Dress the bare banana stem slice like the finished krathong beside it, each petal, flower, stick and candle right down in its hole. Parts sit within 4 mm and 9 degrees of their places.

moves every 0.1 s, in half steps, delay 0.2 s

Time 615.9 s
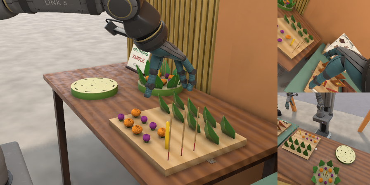C521 R516554395500600500587500549080t513490603i518589604m503590605e419515397

hold
R502494499
R502482499e500482500
R500464500e500464500
R500448500e500450500
R501438502e500448500
R503440501e502448499
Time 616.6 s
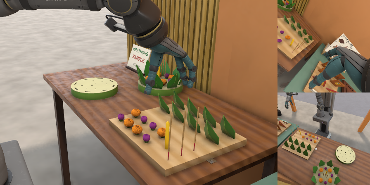C521 R517551395500600500587500549080t513490603i518589604m503590605e420512397

R503442501e502448499
R502450499e500448500
R500450500e500448500
R500458500e498448501
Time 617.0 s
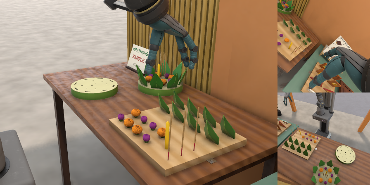C521 R517540395500600500587500549080t513490603i518589604m503590605e420503397

R500472500e498458501
hold
hold
hold
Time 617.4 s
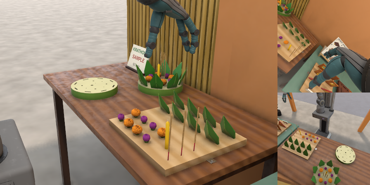C521 R516533395500600500587500549080t513490603i518589604m503590605e419494397

hold
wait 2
B502505500
B505514500
B509525501
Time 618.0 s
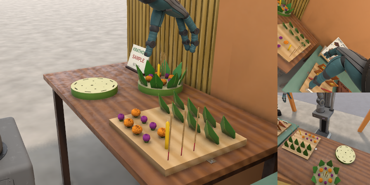C521 R516532395500600500587500549080t513490603i518589604m503590605e419494397

B512534501
B515542502
B518550502
B520557502
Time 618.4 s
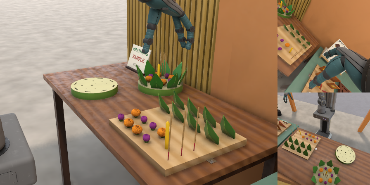C521 R515532402500600500587500549080t513490603i518589604m503590605e418494406

B522562502
B523566502
B524569502
B525571502
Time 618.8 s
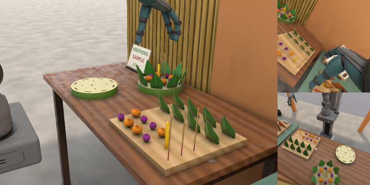C521 R511532428500600500587500550080t513490603i518589604m503590605e414494429

B525571503
B525569503
B523565502
B522560502
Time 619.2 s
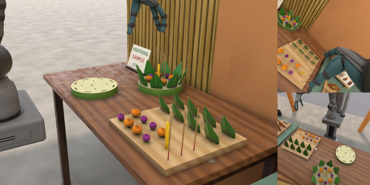C521 R506532458500600500587500550080t513490603i518589604m503590605e409494459

B519555502
B517548502
B514540501
B511530501
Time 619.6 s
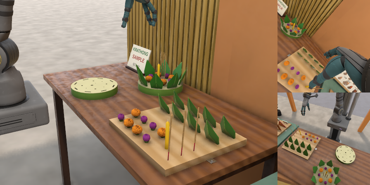C521 R501532482500600500586500551080t513490603i518589604m503590605e404494485

B508521501
B504511500
hold
hold
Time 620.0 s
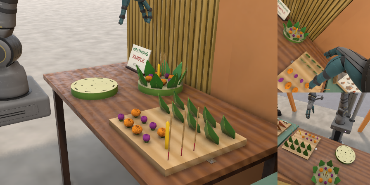C521 R498532499500600500586500551080t513490603i518589604m503590605e401494499

hold
hold
hold
R502508504t500506501i500494501m500494500
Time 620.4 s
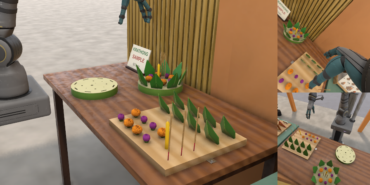C521 R498532499500600500586500551080t513490603i518589604m503590605e401494500

R503518507500502500500t500511501i500489501m500488500
R504546514497506499500t500511501i500488501m500488500
R505576517497512497500t500512500i500489500m500488500
R505612522492520497500t500509500i500494500
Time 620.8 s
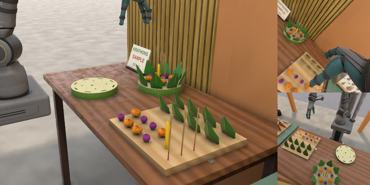C521 R498533500500600500586500551080t513493604i518585605m503587605e401493500

R506636526490528496500t500510500i500495500m500497500
R505652528488532497500t500502500i500499500m500498500
R506658530487534495500t500503500i500496500m500496500
R506660530487536495500t501513498i500491499m500494499
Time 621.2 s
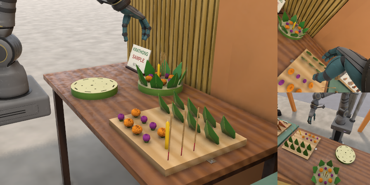C521 R499550503501600496591500541053t513507605i518573606m503573605e399493501

R506656530487536495500t500501500i500499500m500498500
R507644527488530497500t500506500i500496500m500497500
R506628526490524498500t499494500i500502500m500500501
R505602517493516499500t500496500i500501500
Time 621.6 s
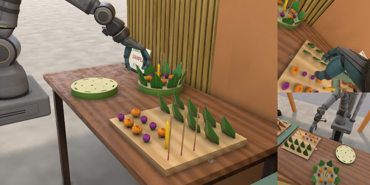C521 R500578508502599488598500521039t513516604i518566605m503569605e405495504

R505580511495512498500m500501500
R502556504497506499500
R501540502
R500522500
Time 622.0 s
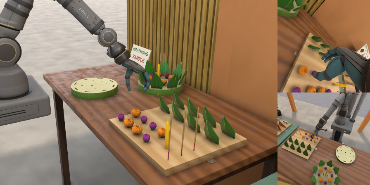C521 R501596512501599483599500510044t513511604i518568605m503569606e415500516

hold
hold
hold
hold
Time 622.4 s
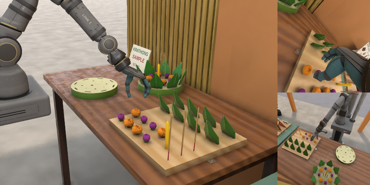C521 R501603512501598482600500508046t513510604i518569605m503569605e418503519

hold
R502498499
hold
hold
R502500499
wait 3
R495518498
R491538495
R491564495
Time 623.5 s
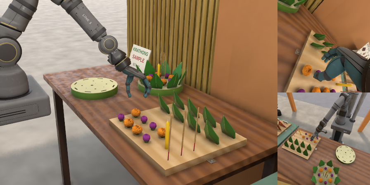C521 R501603512501598482600500508046t513510604i518569605m503569605e418503518

R497574497502500499500
R500570500
R500556500
R500534500
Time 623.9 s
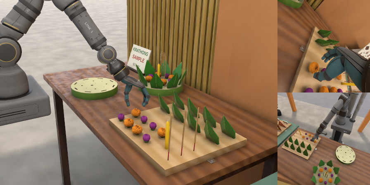C521 R500614511501598483600500508046t513510604i518569605m503569605e422506521

hold
hold
hold
Rt500504500i500497500m500497500
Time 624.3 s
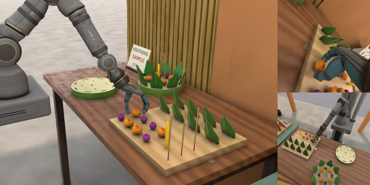C521 R500620511502599483600500508046t513510604i518569605m503569605e427511523

Rt500506500i500495500m500495500
Ri500495500m500495500
Rt500504500i500495500m500495500
Rt500504500i500495500m500495500
Ri500494500m500495500
Rt500501500i500494500m500495500
